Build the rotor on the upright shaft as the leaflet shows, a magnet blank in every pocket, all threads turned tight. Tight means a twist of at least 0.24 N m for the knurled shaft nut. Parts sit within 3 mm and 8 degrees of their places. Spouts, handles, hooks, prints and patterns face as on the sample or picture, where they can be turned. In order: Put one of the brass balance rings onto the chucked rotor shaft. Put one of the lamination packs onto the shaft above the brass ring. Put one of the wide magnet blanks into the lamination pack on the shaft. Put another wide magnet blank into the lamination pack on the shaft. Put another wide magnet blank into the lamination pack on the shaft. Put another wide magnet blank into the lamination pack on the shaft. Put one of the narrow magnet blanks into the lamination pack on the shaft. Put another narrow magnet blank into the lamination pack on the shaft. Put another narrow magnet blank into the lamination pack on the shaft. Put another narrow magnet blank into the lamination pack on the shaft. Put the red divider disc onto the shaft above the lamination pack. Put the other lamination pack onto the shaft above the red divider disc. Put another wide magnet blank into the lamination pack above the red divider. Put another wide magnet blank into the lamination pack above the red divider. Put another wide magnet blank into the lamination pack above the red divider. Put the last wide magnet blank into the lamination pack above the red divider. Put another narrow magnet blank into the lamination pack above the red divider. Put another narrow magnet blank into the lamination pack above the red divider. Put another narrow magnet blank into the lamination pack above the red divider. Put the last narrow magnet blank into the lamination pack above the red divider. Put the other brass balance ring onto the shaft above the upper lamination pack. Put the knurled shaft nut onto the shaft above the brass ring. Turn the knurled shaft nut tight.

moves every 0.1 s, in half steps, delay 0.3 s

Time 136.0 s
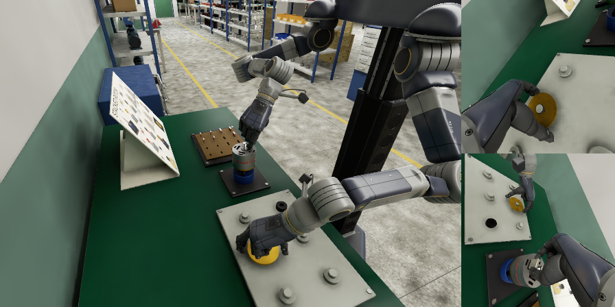C535 R513603411478597510459500409009t515529624i515562625m507545562r490542556l478542551e512569503 L517636339501600500599499486091t515506625i524400626m506400625r490460566l479461560e618590349

hold
R501498504 L500496502
R501498506 L499496504
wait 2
L502498502
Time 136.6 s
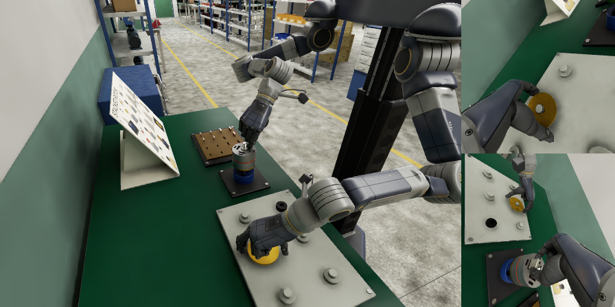C535 R513604411478597510459500409009t515529624i515562625m507545562r490542556l478542551e512569504 L517636339501600500599499486091t515506625i524400626m506400625r490460566l479461560e618590349

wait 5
R500500502500500498500
R500500500
R500502500502500498500
R502504502
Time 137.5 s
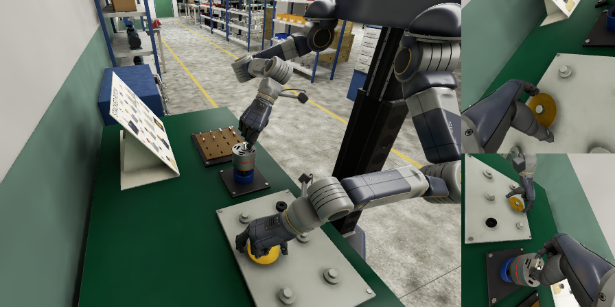C535 R513603411478597510459500409009t515529624i515562625m507545562r490542556l478542551e512569504 L517636340501600500599499486091t515506625i524400626m506400625r490460566l479461560e618590349

R502506502
R502506502
R501504504
hold
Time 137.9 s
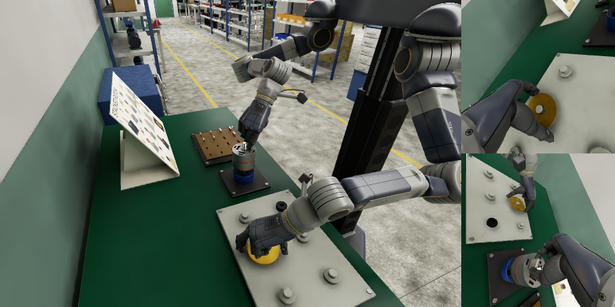C535 R513604411479597511459501409009t515529624i515562625m507545562r490542556l478542551e512570503 L517636340501600500599499486091t515506625i524400626m506400625r490460566l479461560e618590349

hold
R502498502
hold
hold
